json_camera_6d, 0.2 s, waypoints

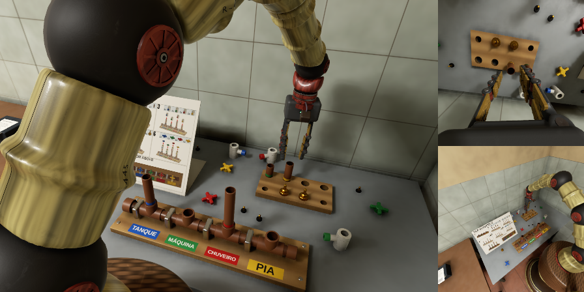R 229 18 874, -3 83 56, -99 -9 9, 44. Base. Camera 638, 2 -82 -57
{"arm": {"position": [0.229, 0.018, 0.874], "rotation": [-0.127, 0.552, -0.824, -0.992, -0.095, 0.089], "gripper": 0.044}, "base": [0.000, 0.000, 0.000]}

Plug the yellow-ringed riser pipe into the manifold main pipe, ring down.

{"arm": {"position": [0.228, 0.025, 0.881], "rotation": [-0.132, 0.555, -0.822, -0.991, -0.092, 0.097], "gripper": 0.044}, "base": [0.000, -0.001, 0.000]}
